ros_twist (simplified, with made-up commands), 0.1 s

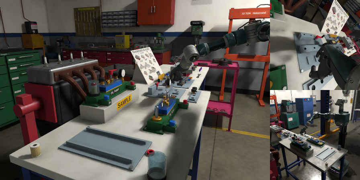R 523 -477 85, -1 0 -100, 73 -68 -1, 21, tips 17 21 106, 17 70 107, 7 44 74, -10 40 66, -21 39 60. Base. Camera 268 651 392, 41 -87 -28, -91 -42 -1

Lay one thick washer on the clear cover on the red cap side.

twist: {linear: {x: 0.025, y: -0.222, z: -0.049}, angular: {x: -0.04, y: 0.02, z: 0.07}}
gripper: {position: 0.019}
thumb: {thumb_x: -0.006, thumb_y: -0.031, thumb_z: 0.010}
index: {index_x: -0.005, index_y: 0.033, index_z: 0.016}
middle: {middle_x: -0.005, middle_y: 0.000, middle_z: 0.014}
ring: {ring_x: 0.000, ring_y: 0.000, ring_z: 0.000}
little: {little_x: -0.001, little_y: -0.004, little_z: 0.013}
cmd_vel: {linear: {x: 0.000, y: 0.000}, angular: {z: 0.00}}
